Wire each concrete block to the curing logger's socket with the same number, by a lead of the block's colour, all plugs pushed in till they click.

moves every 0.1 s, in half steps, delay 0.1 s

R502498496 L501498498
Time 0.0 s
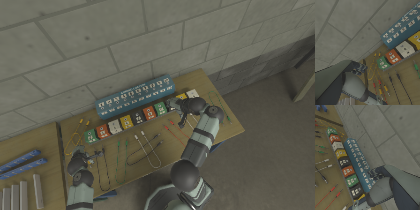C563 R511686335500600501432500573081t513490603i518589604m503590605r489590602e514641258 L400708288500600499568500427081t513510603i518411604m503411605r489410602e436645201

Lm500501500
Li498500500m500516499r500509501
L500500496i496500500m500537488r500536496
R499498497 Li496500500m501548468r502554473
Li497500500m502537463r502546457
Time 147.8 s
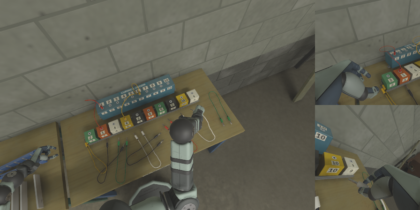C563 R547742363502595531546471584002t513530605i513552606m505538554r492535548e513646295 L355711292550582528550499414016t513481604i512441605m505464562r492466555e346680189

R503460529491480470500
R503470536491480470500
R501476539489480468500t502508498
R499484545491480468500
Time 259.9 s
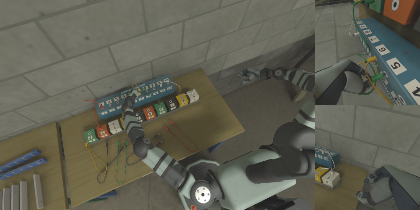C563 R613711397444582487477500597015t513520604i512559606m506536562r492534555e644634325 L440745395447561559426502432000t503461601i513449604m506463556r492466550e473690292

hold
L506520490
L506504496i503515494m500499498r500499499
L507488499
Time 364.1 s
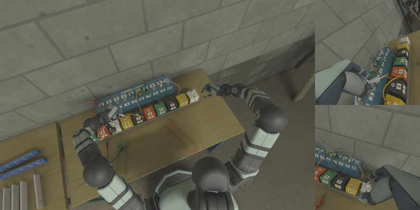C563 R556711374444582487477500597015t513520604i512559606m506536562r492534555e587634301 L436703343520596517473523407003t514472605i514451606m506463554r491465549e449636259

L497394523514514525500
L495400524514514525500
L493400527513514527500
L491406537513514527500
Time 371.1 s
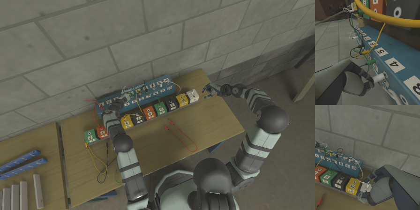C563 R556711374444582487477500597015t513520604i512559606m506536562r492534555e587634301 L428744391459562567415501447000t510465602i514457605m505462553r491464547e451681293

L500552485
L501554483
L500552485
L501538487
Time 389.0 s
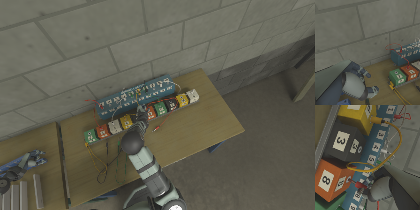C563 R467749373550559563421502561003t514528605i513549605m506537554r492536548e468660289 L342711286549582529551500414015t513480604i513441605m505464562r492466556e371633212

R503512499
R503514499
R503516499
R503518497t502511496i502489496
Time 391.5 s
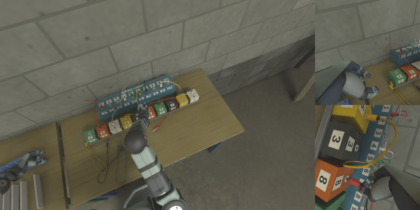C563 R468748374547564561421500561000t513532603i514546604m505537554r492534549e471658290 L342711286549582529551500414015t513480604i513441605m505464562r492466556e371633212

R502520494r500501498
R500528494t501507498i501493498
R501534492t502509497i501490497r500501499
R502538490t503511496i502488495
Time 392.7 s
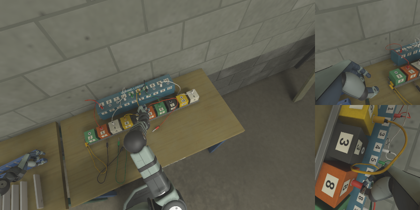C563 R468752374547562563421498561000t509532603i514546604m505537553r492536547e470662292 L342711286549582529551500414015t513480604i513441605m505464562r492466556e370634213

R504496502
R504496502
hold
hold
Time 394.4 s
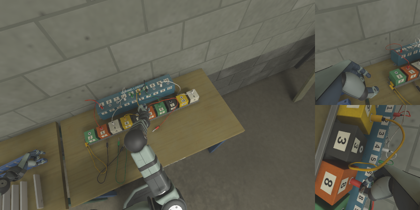C563 R468751374547564561421500561000t513530604i514548605m505537555r492535549e470660291 L342711286549582529551500414015t513480604i513441605m505464562r492466556e371633212

Rt500489501i499512501r500499505
Ri499506500m500500502r500499504
R500496496t500498500m500500502
R499488491
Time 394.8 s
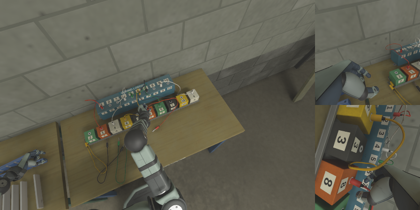C563 R468751374547564561421500561015t513520605i513559605m505536560r492533555e470660291 L342711286549582529551500414015t513480604i513441605m505464562r492466556e371633212

R498478484m500500502
R500472478m500500502
R507472477496502505500
R516474476486502514500
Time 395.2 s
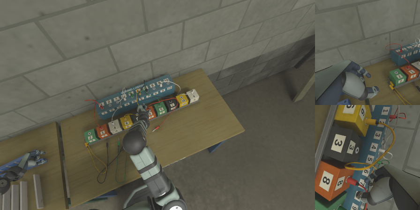C563 R468746370546565560421500561015t512520605i512559605m505536561r492533556e471655288 L342711286549582529551500414015t513480604i513441605m505464562r492466556e371633212

R526480478479502520500
R532486479475502524500
R534490479472502525500
R536496480472502527500
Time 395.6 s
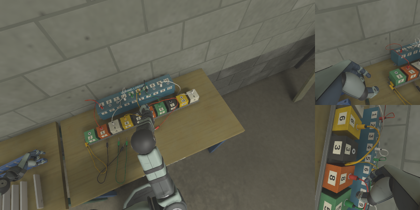C563 R473743366535581547422498563015t512520605i512559605m505536562r492533556e484647287 L342711286549582529551500414015t513480604i513441605m505464562r492466556e371633212

R537500483472504527500
R537504485470504527500
R538506487470502525500
R536510487472502525500
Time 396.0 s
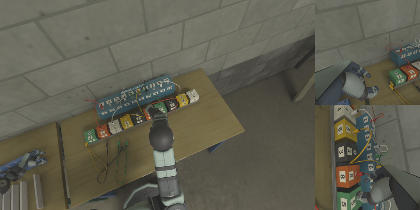C563 R481745362520594527424497565015t512520605i512559605m505536562r492533556e500646290 L342711286549582529551500414015t513480604i513441605m505464562r492466556e371633212

R535512488472504527500
R535514488472504527500
R535518488472502525500
R532522489472502525500
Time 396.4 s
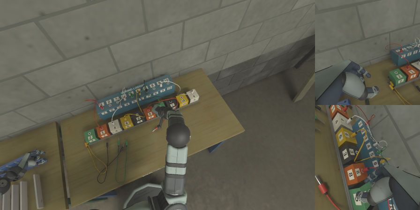C563 R488749359499600504426496567015t512520605i512559605m505536562r492533556e514651293 L342711286549582529551500414015t513480604i513441605m505464562r492466556e371633212

R530524491472504525500
R527526492472504525500
R525528493472502527500
R523532492472502527500
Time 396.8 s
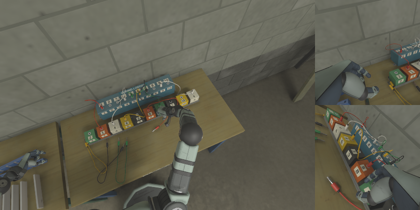C563 R493755357480597484428497569015t512520605i512559605m505536562r492533556e527662297 L342711286549582529551500414015t513480604i513441605m505464562r492466556e371633212

R518534492472504525500
R515536495472504525500
R510536496472502525500
R506536496472502525500
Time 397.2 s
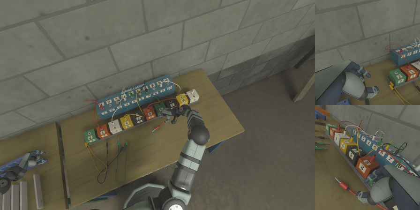C563 R495762355462586465430498571015t512520605i512559605m505536562r492533556e536679300 L342711286549582529551500414015t513480604i513441605m505464562r492466556e371633212

R503530497473504524500
R502524496476504521500
R502514496486502514500
hold
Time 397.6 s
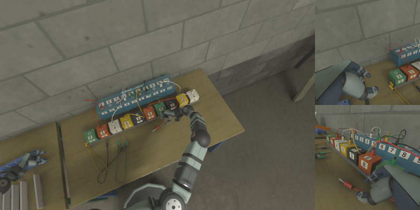C563 R496767355451574454432500573015t512520605i512559605m505536562r492533556e540695301 L342711286549582529551500414015t513480604i513441605m505464562r492466556e371633212

R498498499499500502500
hold
R497498497
hold
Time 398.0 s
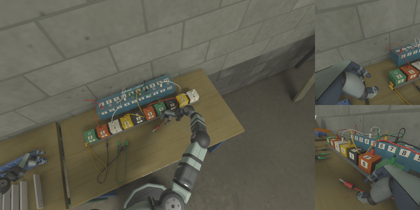C563 R496767355451574454432500573015t512520605i512559605m505536562r492533556e540697301 L342711286549582529551500414015t513480604i513441605m505464562r492466556e371633212

R496498494
R482502486500502500500
R466510477500504500500
R461518473500506500500
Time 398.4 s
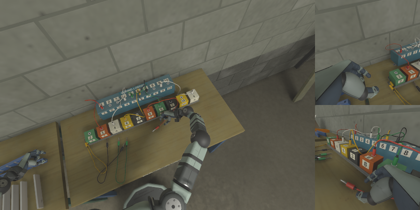C563 R492768353450574454432500574015t512520605i512559605m505536562r492533556e539694301 L342711286549582529551500414015t513480604i513441605m505464562r492466556e371633212

R463524474500506500500
R472528480500506500500
R480530485502506501500
R489526491500506500500
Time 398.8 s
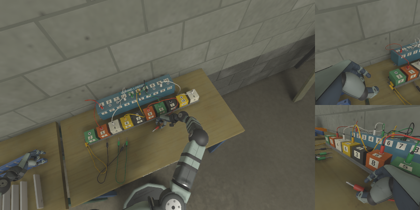C563 R486774349448574457436500577015t512520605i512559605m505536562r492533556e537693302 L342711286549582529551500414015t513480604i513441605m505464562r492466556e371633212

R494518493500506500500
R498510495
hold
hold
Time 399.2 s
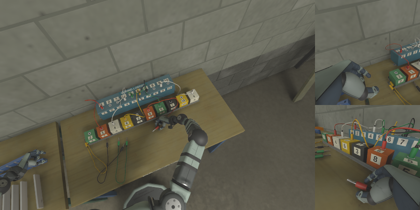C563 R485777349447574458438500578015t513520605i512559605m505536562r492533556e537694302 L342711286549582529551500414015t513480604i513441605m505464562r492466556e371633212

hold
R499502497t499502500
Rt499505500i500497501
R499502497
Rt499506500i500496501
Rt499505500i500494500
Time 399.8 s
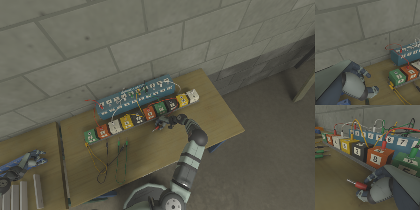C563 R485777349447574459438499578010t513524605i513557606m505536562r492533556e537695302 L342711286549582529551500414015t513480604i513441605m505464562r492466556e371633212

Rt499505500i500493500
Rt499505500i500492500
Rt499506499i501492499
Rt499502499i501492499
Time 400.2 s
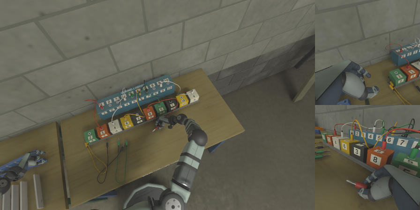C563 R485777349447574459438499578004t513528605i513552607m505536562r492533556e537695302 L342711286549582529551500414015t513480604i513441605m505464562r492466556e371633212

Rt500506498i501491497r500501499
Rt500512496i502486495m500500498r500500498
Rt501517494i503483493m500500497r500500497
hold
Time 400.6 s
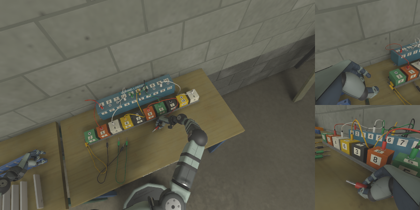C563 R485777349447574459438499578002t513529605i513550606m505536560r492534554e537695302 L342711286549582529551500414015t513480604i513441605m505464562r492466556e371633212

R502500496t501516494m500500497r500500498
R502490496m500500497r500500498
R502478496r500500498
R501458498t501511497i502489496m500500497r500500498
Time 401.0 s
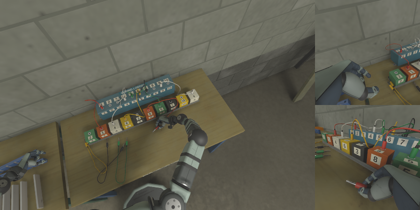C563 R485776349447574458438500578002t513529604i513550606m506537557r492534552e537693302 L342711286549582529551500414015t513480604i513441605m505464562r492466556e371633212

R500446496503498499500t500507498i501492498r500500498
R499430497506498496500m500500498r500501498
R498418499510496491500t501508498m500501498
R497404501516494487500i501492497m500501499
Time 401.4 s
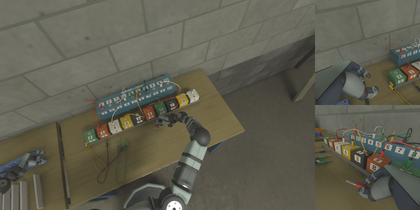C563 R485764349449576460437499578003t513528605i513550606m506537555r492534549e538680299 L342711286549582529551500414015t513480604i513441605m505464562r492466556e371633212

R497396501521492485500t501510497i501490497r500501499
R498388506524492484500t501512496i502489496m500500499
R496390509524492484500t501513496i502488496r500501499
R497390514524492484500t501514495i502486495r500501499
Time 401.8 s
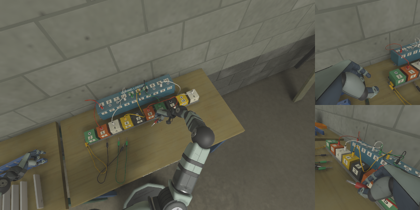C563 R485742350460587470433494574003t513529605i513550606m506538554r492535548e535659292 L342711286549582529551500414015t513480604i513441605m505464562r492466556e371633212

R496390516522490483500t501510497i501491497
R496394520522492483500t501508498i501492498
R495392522524492484500
R496394524524492484500i501492497m500500501
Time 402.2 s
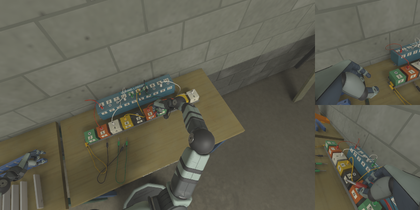C563 R484720355472595484428491569003t513529605i513550606m506537553r492536547e529646284 L342711286549582529551500414015t513480604i513441605m505464562r492466556e371633212

R496394524524492484500r500500501
R496394524524492484500
R495394524524492484500
R494396526524492484500
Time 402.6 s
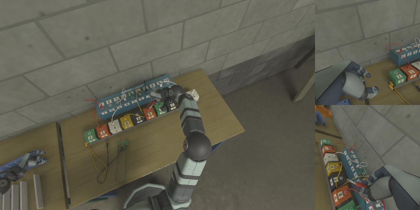C563 R484695362486599501422488562003t513528605i513550606m506537554r492536548e524639278 L342711286549582529551500414015t513480604i513441605m505464562r492466556e371633212

R495396528524492484500
R496398531522492483500
R497402538524492484500
R496414552524492484500
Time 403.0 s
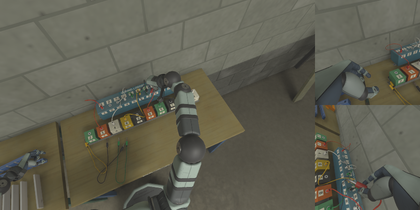C563 R483676368496599515418488556003t513528605i513550606m506538554r492536548e518637279 L342711286549582529551500414015t513480604i513441605m505464562r492466556e371633212

R494432567524492484500t501509497
R492478579524492484500t501511496i502490497r500500499
R493522586524492484500t501512496i502489497m500500499
R493560575526492485500t501513496i502487496
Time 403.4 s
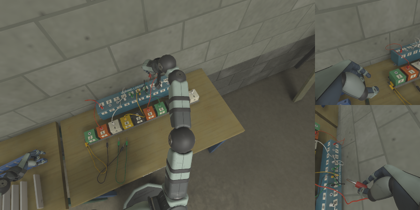C563 R482666383506595532413489548003t514529604i513550606m506538554r492536548e511649293 L342711286549582529551500414015t513480604i513441605m505464562r492466556e371633212

R495580560526492485500t501514495i502485494
R494590545526492485500t502516494i503483493
R493594538526492485500t501511496i502488496r500500499
R494598536524494484500t501507498i501493498
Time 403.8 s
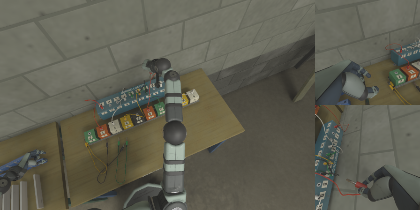C563 R480686398515585551409492541002t514529604i514550606m506538553r492536547e506653296 L342711286549582529551500414015t513480604i513441605m505464562r492466556e371633212

R494602536524494484500r499500500
R495602534524492484500t501508498m500500501r500500501
R496604531524492484500
R496604524524492484500
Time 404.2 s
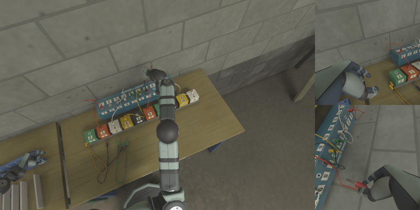C563 R479705406521574564406497535003t514529605i513550606m506537554r491536547e500660300 L342711286549582529551500414015t513480604i513441605m505464562r492466556e371633212

R498602521523492486500
R498596514518494488500
R501584509511496494500
R499564502505498498500
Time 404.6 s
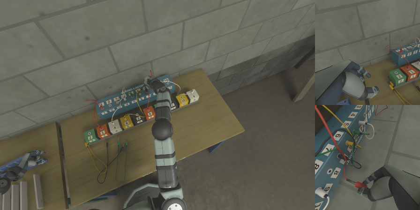C563 R478726411525562574405501531003t514529605i513550606m506537554r492536548e496670305 L342711286549582529551500414015t513480604i513441605m505464562r492466556e371633212

R501544498
R502524496
R502506496
hold
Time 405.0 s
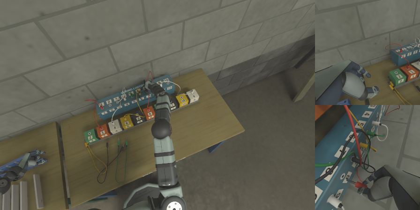C563 R478734411524561575405501530003t514529605i513550606m506537554r492536548e495674306 L342711286549582529551500414015t513480604i513441605m505464562r492466556e371633212

hold
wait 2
R499496497
hold
hold
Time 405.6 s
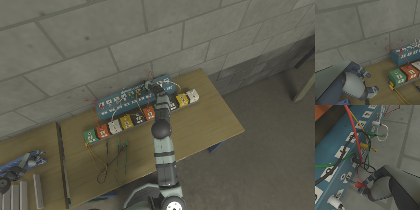C563 R478734411524561575405501530003t514529605i513550606m506537554r492536548e495674306 L342711286549582529551500414015t513480604i513441605m505464562r492466556e371633212

hold
R502504494498500504500
R503508493497500507500
R503514493
R502516494
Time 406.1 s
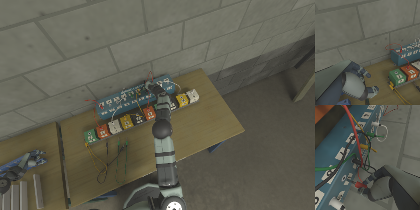C563 R478736410522563574405499530003t514529605i513550606m506537554r492536548e496675306 L342711286549582529551500414015t513480604i513441605m505464562r492466556e371633212

R502514496
R501508498
hold
hold
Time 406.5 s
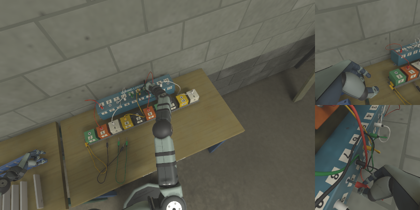C563 R478738410522563574405499530003t514529605i513550606m506537554r492536548e496676307 L342711286549582529551500414015t513480604i513441605m505464562r492466556e371633212

hold
R501500498497500501500t500510497i501490497
R501502498496500500500m500500499
R503508499i502490497r500500499
R501510498
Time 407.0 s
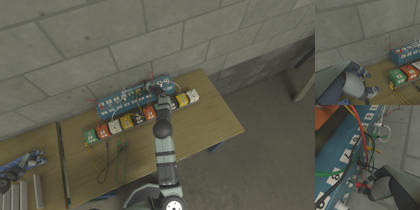C563 R478739411522565573405499530003t514529605i513550606m506537553r492536548e497677307 L342711286549582529551500414015t513480604i513441605m505464562r492466556e371633212

R502512496
R502512496
R503516497t502512496i502488496
R503518497t502514495i502485495
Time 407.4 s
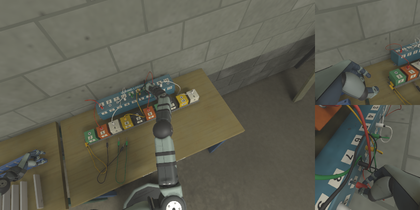C563 R478741411522564574405499530002t512529604i513550606m506537553r492536547e497679307 L342711286549582529551500414015t513480604i513441605m505464562r492466556e371633212

R506520496t503516494i502484494
R506520496t505517494i503482493
R504512500t504519492i504480491
Rt505520492i504479491
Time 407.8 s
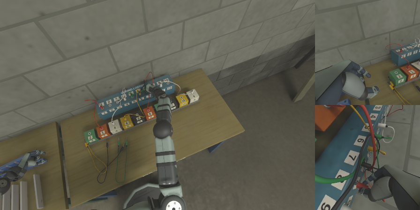C563 R478742411522564574405499530002t512530604i514550606m506537553r492536547e497680308 L342711286549582529551500414015t513480604i513441605m505464562r492466556e371633212

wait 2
R505504498t504515494i503484494
R505500498t501505499i501495499
R503498497t499500500i500501500
R503496497t500499500
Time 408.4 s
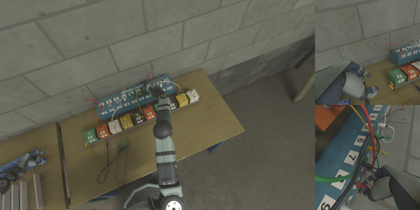C563 R478742410522564573405499530003t512529605i513551606m506537553r492536547e497679308 L342711286549582529551500414015t513480604i513441605m505464562r492466556e371633212

R501478503t500499500
R500462506498500499500t501504499i501494498m499499509r500498509
R500468504t501510498i502489497m499499507r500498507
R500488500t501512497i502488496m500500503r500499503
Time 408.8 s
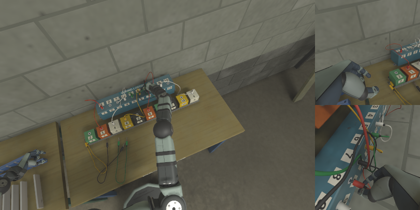C563 R478737412522565573405500530001t513529604i513549605m505536557r492534551e497678307 L342711286549582529551500414015t513480604i513441605m505464562r492466556e371633212

R501500498t501511496i501490496m500500497r500500498
Rt501507497i501493497m500500497
Ri501493498m500500497r500500498
Rt501507498r500500498
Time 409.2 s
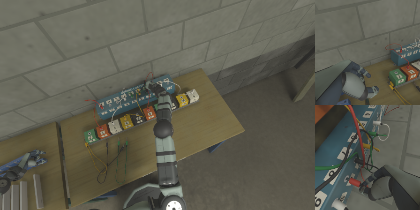C563 R478737412522565573405500530000t513532604i514545605m505537555r492534550e497678307 L342711286549582529551500414015t513480604i513441605m505464562r492466556e371633212

Rm500500498r500500498
R502502496m500500498r500501498
R502512494
R502524494
R505534493t502510496i502491496m500501499r500501499
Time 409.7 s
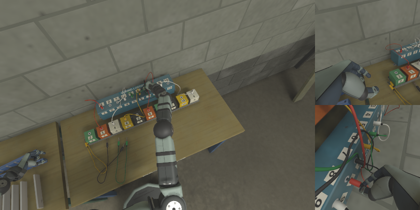C563 R478738412522565573405499530000t511533604i514545605m505537554r492535548e497679308 L342711286549582529551500414015t513480604i513441605m505464562r492466556e371633212

R507542494t503512496i502489495m500501499
R507552492t503513495i502487494
R510562491t504515494i503485493
R511568489t505516493i503483492
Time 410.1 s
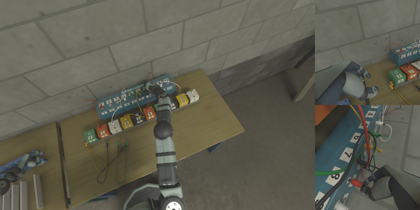C563 R478740412522562575405498530000t509534603i514546604m505538553r492536547e497682308 L342711285549582530551500414015t513480604i513441605m505464562r492466556e370633213

R510566491t506517493i504482492
R510556487
R506544490t509515494
R504520491
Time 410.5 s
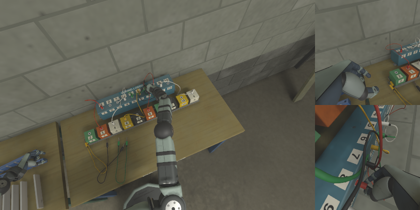C563 R479745412522563574405498530000t502537601i513548605m505538553r492536547e497684309 L342711286549582529551500414015t513480604i513441605m505464562r492466556e370633213

R500502494
R498486495t512514495i504478490
R496474494496500498500
R497476492e503488497
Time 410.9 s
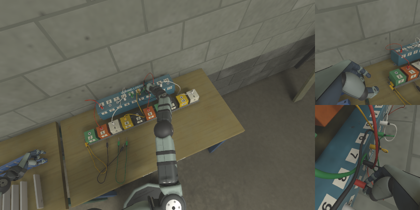C563 R479743413523565572405500530000t508537602i514546605m505538553r492536547e497682308 L342712287549582529551500414015t513480604i513441605m505464562r492466556e371633212

hold
hold
hold
R496492488t505514494i503481491
R496498488t504508497i501487494m500500502r500500501
